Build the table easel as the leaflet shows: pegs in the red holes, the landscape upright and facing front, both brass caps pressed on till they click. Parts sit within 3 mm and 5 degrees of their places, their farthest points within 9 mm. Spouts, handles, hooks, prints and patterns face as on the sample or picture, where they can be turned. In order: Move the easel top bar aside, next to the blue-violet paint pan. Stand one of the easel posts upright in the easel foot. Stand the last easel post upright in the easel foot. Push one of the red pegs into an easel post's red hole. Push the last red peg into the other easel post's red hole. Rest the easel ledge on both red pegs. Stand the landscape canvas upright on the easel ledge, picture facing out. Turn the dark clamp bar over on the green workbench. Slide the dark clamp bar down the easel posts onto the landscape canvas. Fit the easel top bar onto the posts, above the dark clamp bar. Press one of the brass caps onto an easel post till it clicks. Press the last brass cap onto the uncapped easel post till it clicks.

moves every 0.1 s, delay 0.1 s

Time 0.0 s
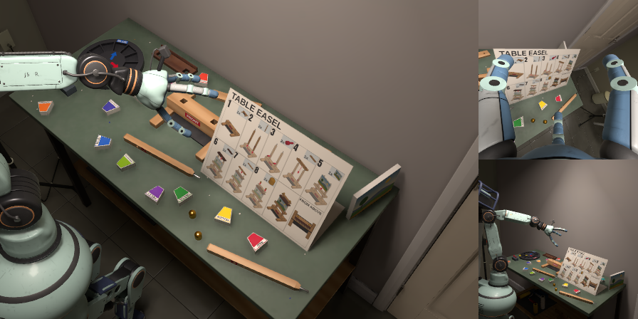C554 R471723447586550508513494401142t500418647i571541647m429541647e336678414

hold
R500498500
R500492500e500492500
R500484500e500484499
R501478501e500480499
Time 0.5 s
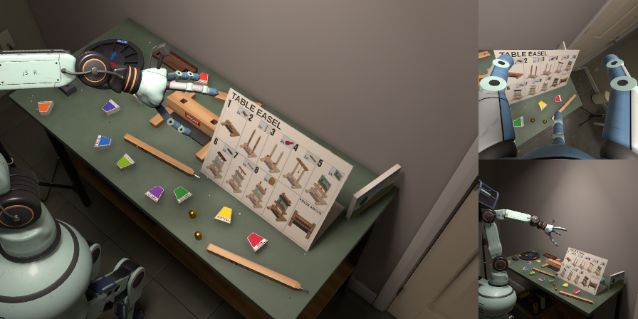C554 R471720447586550508513494401142t500418647i571541647m429541647e336677414

R501474500e500480499
R500476500e499480499
R500479500e500479499
R500479500e500479499
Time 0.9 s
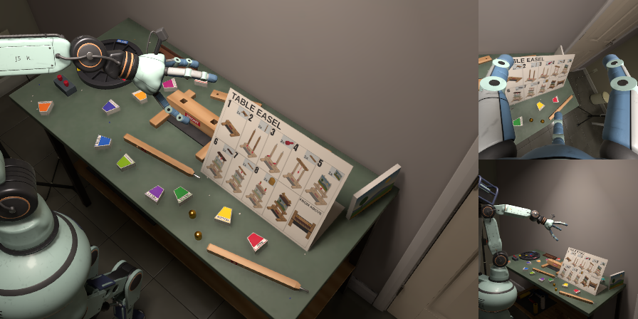C554 R471710447586550508513494401142t500418647i571541647m429541647e336668413

R500479500e500478499
R500480500501500500500e500478499
R500480500e501478499
R500481500e501478498
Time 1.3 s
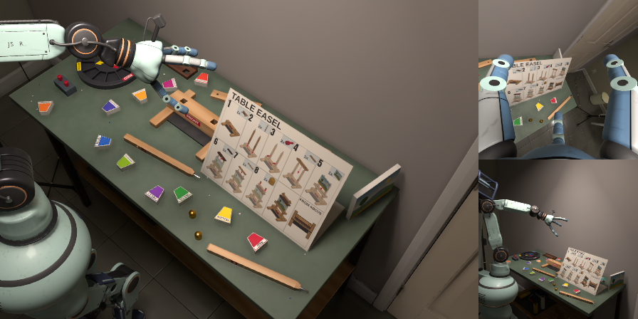C554 R471700447586550509513495401142t500418647i571541647m429541647e336659413

R500486500499500500500e502478498
Re503484499
hold
hold
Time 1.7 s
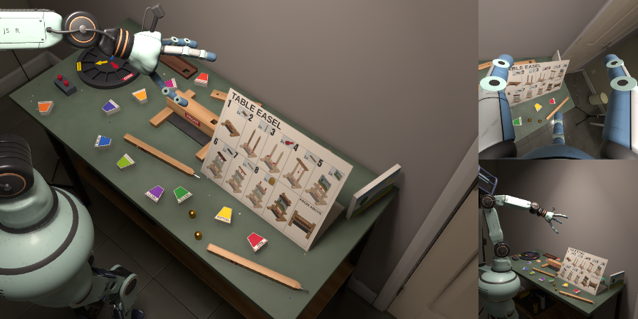C554 R472696448586550508513494401142t500418647i571541647m429541647e337650412

hold
hold
hold
B502501494
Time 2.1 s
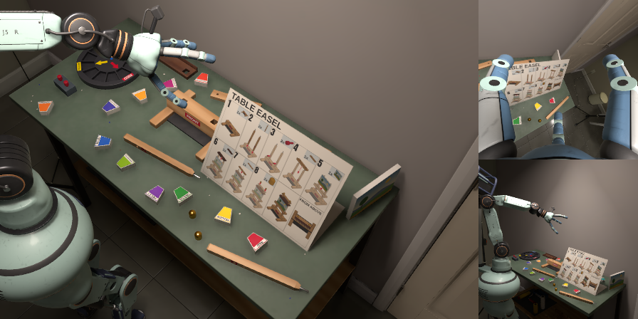C554 R471696447586550508513494401142t500418647i571541647m429541647e337650412

R500500500 B507503480
B513505462
B518507448
B520509441
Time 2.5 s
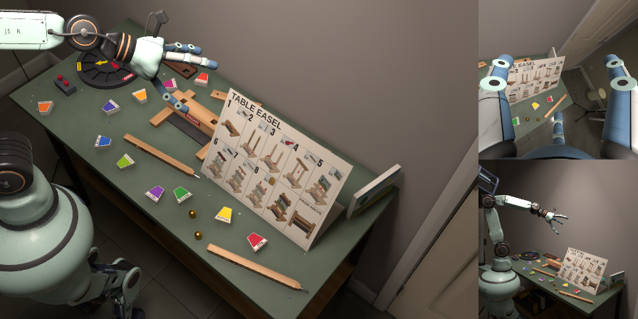C554 R473696442587550502505495400142t500418647i571541647m429541647e337650416

B520509440
B517507448
B513505461
B507503479
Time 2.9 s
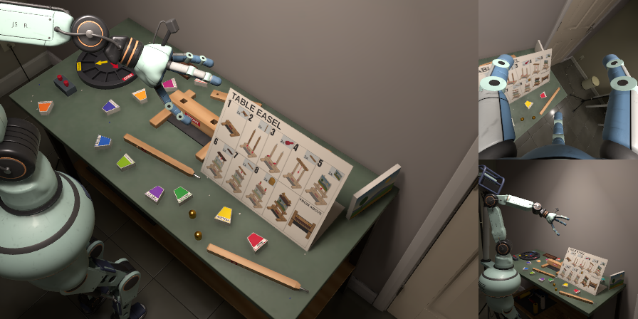C554 R477696432586550487488494401142t500418647i571541647m429541647e338650429

hold
hold
hold
hold
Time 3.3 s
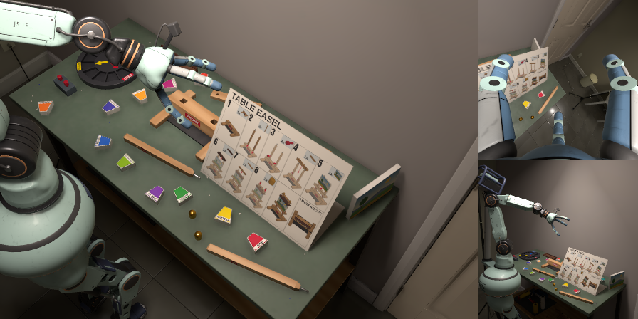C554 R477696430585550485486495401142t500418647i571541647m429541647e338650432

hold
hold
hold
R510504503498500503500t500507500i494497500m506497500
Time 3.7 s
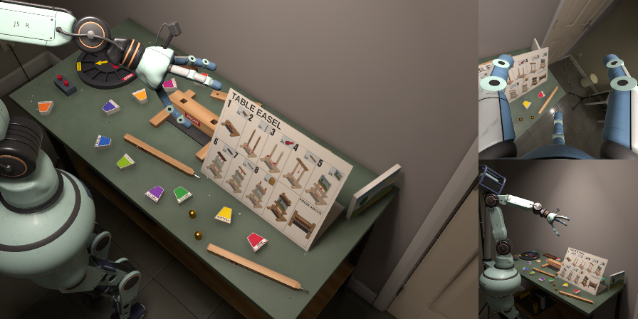C554 R477696430585550485486494401142t500418647i571541647m429541647e338650432

R522509508497499507500t500512500i490494500m510494500
R534516514495498511500t500511500i490494500m510494500
R539522519493496513500t500509499i491495499m509495499
R538528524492493513500t500506500i491495500m509495500
